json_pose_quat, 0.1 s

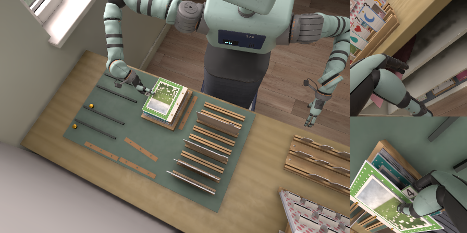R 395 -340 850, 20 97 -11, -6 -10 -99, 7, tips 12 29 105, 18 48 106, 4 49 105. L 287 383 721, -1 0 -100, -100 0 1, 81, tips 13 10 103, 18 -89 104, 3 -90 105. Base. Camera 839 -5 1832, -34 -19 -92, -26 96 -10
{"right": {"position": [0.395, -0.340, 0.850], "rotation": [0.666, -0.738, 0.092, -0.055], "gripper": 0.007, "thumb": [0.012, 0.029, 0.105], "index": [0.018, 0.048, 0.106], "middle": [0.004, 0.049, 0.105]}, "left": {"position": [0.287, 0.383, 0.721], "rotation": [0.003, 0.707, -0.707, -0.001], "gripper": 0.081, "thumb": [0.013, 0.010, 0.103], "index": [0.018, -0.089, 0.104], "middle": [0.003, -0.090, 0.105]}, "base": [0.000, 0.000, 0.000]}

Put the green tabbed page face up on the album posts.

{"right": {"position": [0.394, -0.339, 0.851], "thumb": [0.013, 0.029, 0.105]}}
